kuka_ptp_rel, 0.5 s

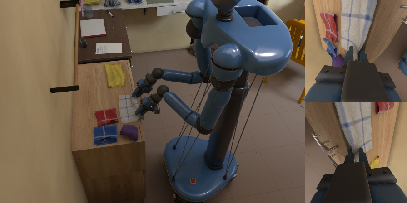R joints 7 -24 126 5 -61 -97, 435 -238 825, 67 0 -74, 74 -1 67, 20. L joints -54 0 106 -34 -80 -37, 435 -72 827, 67 0 -74, -74 0 -67, 20. Torso joints 641. Base. Camera 568 1118 2124, -13 -70 -71, -98 17 1

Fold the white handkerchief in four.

R: PTP_REL {A1 0.64, A2 -2.94, A3 1.70, A4 0.56, A5 1.17, A6 -0.86}
L: PTP_REL {A1 -2.25, A2 -1.68, A3 1.45, A4 -0.93, A5 -1.02, A6 1.96}
